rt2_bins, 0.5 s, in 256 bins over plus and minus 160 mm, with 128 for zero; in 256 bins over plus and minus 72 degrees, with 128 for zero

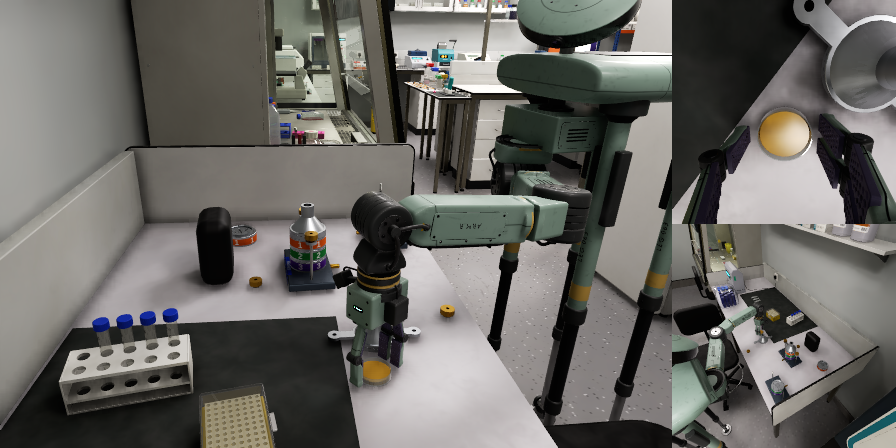R 732 390 823, 0 0 -100, -87 -49 0, 69. Base. Camera 957 966 1312, -25 -89 -38, -97 26 1

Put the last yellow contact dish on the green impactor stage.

0 128 128 128 128 128 128 147 128 128 128
